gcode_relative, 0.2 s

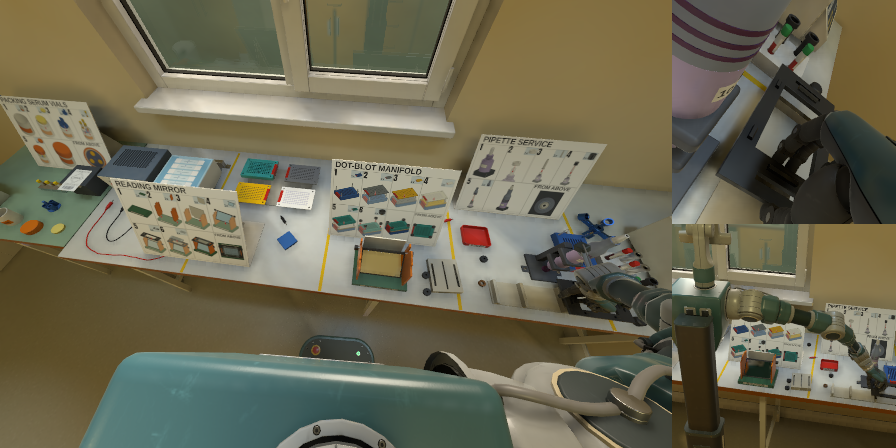R 328 -740 65, 0 0 -100, -6 -100 0, 35, tips 15 21 124, 24 70 126, 6 70 126, -10 41 57, -22 42 51. Base. Head 4 60. Camera 120 -3 805, 50 4 -87, 7 -100 -1

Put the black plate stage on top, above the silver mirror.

G91 G1 X-0.1 Y6.6 Z43.6 A0.1 B0.0 C-2.0 S19.8
